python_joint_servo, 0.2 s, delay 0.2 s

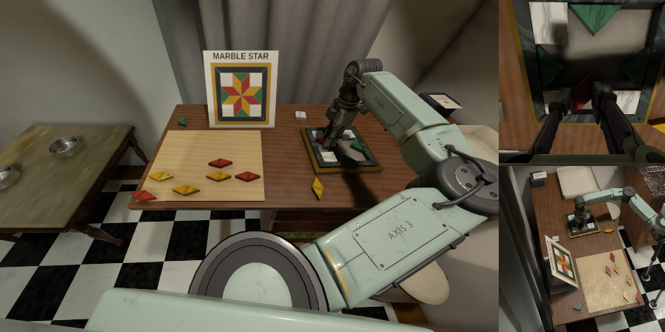R joints 67 100 -87 81 -81 95 96, 752 -258 851, 0 0 -100, -99 -14 0, 34. Torso joints 581. Base. Camera 231 7 1303, 61 6 -79, 10 -100 0
arm.servo_j([1.172, 1.738, -1.512, 1.414, -1.417, 1.654, 1.680])
arm.gripper.move(0.034)
torso.move(0.581)
base.move(0.000, 0.000, 0.000)

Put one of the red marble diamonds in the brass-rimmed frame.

arm.gripper.move(0.049)
